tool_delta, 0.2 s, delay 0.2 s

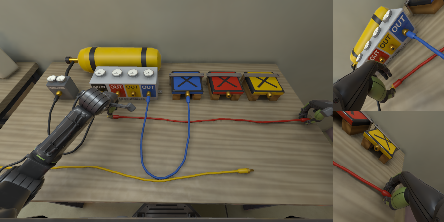R 598 544 364, 6 100 0, 2 0 100, 11, tips 15 33 124, 25 59 126, 6 59 125, -10 42 56, -22 42 51. L -235 529 393, -22 98 1, -2 1 -100, 33, tips 15 -23 124, 24 -71 125, 6 -71 125, -10 -41 66, -21 -39 59. Base. Head 0 53. Camera 1418, 0 80 60, 100 0 0

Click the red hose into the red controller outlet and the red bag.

R500500500500500500489t503522492i498490496m499491496r500499501l501500500 L510501534501520502501t500500500i500499500m500500500r500500499l499500500 B500500500
